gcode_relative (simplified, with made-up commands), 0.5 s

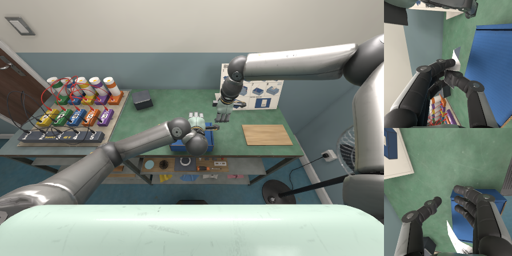R 589 -155 147, 20 0 -98, -98 1 -20, 25, tips 0 -22 145, 23 20 146, 0 20 146, -23 20 146. L 539 -21 189, 89 -2 -46, -46 -1 -89, 0, tips 0 5 144, 23 5 143, 0 -8 147, -23 0 143. Base. Head 0 54. Camera 128 -1 681, 58 0 -82, 0 -100 0

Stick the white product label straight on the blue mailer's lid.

T1 G91 G1 X1.7 Y25.1 Z-3.8 A0.0 B0.0 C0.0 S24.7
T2 G91 G1 X-34.8 Y2.7 Z-44.7 A0.1 B3.5 C0.0 S0.0
T2 M100 (thumb) 0.0 -0.9 -0.1
T2 M100 (middle) 0.0 1.1 -0.9
